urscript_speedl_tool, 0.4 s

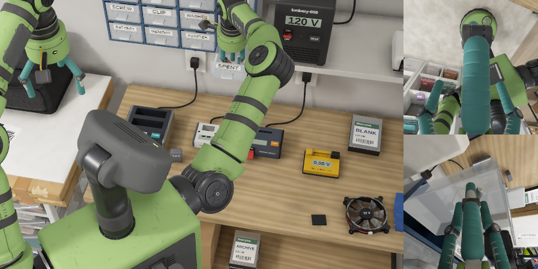R 64 1160 1261, 3 99 13, -3 13 -99, 32. L -312 848 866, 0 100 0, 83 0 55, 102. Camera 1529, -2 76 65, 100 2 0

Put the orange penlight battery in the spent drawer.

speedl(in_tool([0.000, -0.001, -0.015, 0.00, 0.00, 0.00]), a=5) # right
rq_move(170) # right
speedl(in_tool([0.000, 0.000, 0.000, 0.00, 0.00, 0.00]), a=5) # left
rq_move(0) # left
